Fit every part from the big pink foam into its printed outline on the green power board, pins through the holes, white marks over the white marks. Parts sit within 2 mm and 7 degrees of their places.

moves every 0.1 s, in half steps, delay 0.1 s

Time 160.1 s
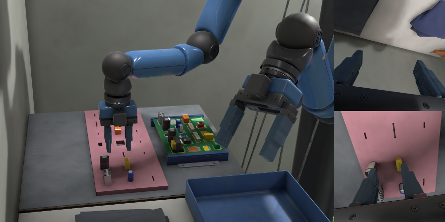C524 R470660538501600500597499522042e526600593 L536600431457573447560480423094e600608509

R476510491
R490508496
hold
R502500500
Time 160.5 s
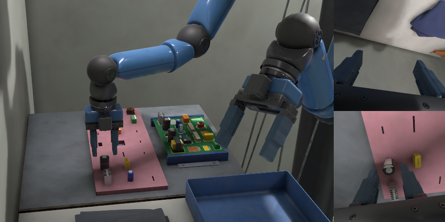C524 R465662536500600500597500522042e523598591 L536599431457573447560480423094e600608509

hold
hold
R500508500500502500500
R500516500
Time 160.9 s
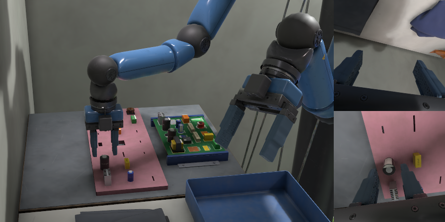C524 R465662536500600500598500522042e523598591 L536599431457573447560480423094e600608509

R500520502
R500522502
R500518500
R500510498500502502479
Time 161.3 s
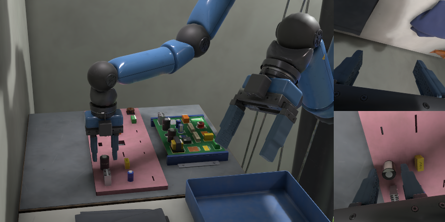C524 R465667537500600500598500522042e523597590 L536599431457573447560480423094e600608509

hold
R500500500500500500500
hold
hold
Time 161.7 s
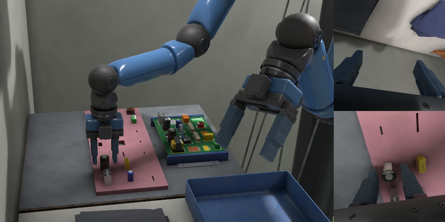C524 R465667536500600500598500521036e523597590 L536599431457573447560480423094e600608509

hold
R500496502
R500486502
R502474500500500500496
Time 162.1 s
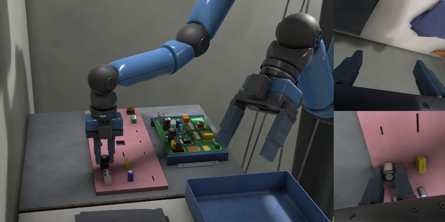C524 R465667537500600500598500521024e523598591 L536599431457573447560480423094e600608509

R506454504500506500500
R510438508500518500500
R519442521500540500500
R529456531500560500500
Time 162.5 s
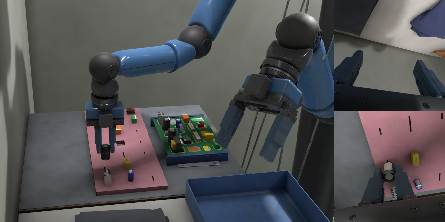C524 R466656538499600500599501511024e526601593 L536600431457573447560480423094e600608509

R540476542500580498500
R546492550500596498500
R548500552500602498500
R550502552500602498500
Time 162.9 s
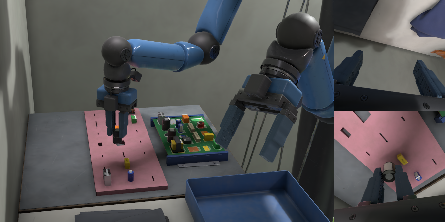C524 R475651548500600500586500449024e535608602 L536599431457573447560480423094e600608509

R550502552500602500500
R548500550502602500500
R548500550500602498500
R548500550500600498500
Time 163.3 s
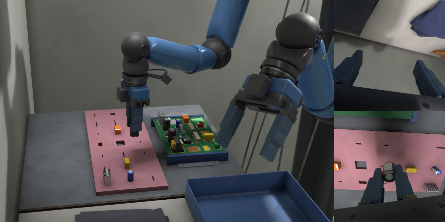C524 R486652559499600500525500403024e545614612 L536599431457573447560480423094e600608509

R548500552500600500500
R548500552500602500500
R550500552500602498500
R548502550500602498500
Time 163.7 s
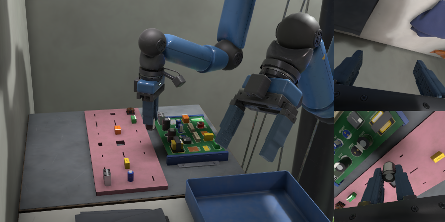C524 R497652570500600500450499413024e556617622 L536599431457573447560480423094e600608509

R544510548500596500500
R540518544502586500500
R531530533500566500500
R521540521500542500500
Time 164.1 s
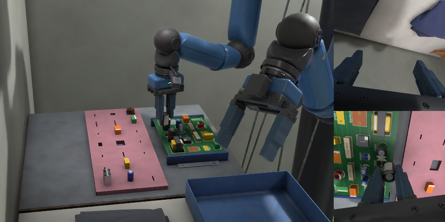C524 R506655580500600500406500465024e567617631 L536599431457573447560480423094e600608509

R510536510500520500500
R502524502500506500500
R500512500
hold
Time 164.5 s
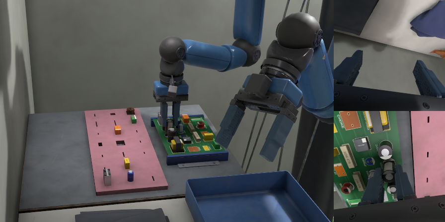C524 R508661582500600500402500479024e569617633 L536599431457573447560480423094e600608509

R500498500500500500500
R500498500
hold
hold
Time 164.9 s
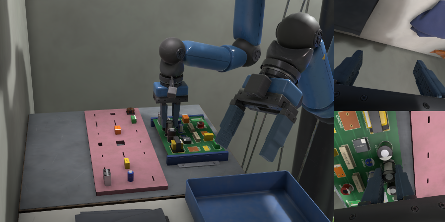C524 R508661582500600500402500479024e569617633 L536599431457573447560480423094e600608509

hold
R500502502
R500504502
R502508502
R500508500
R500508500
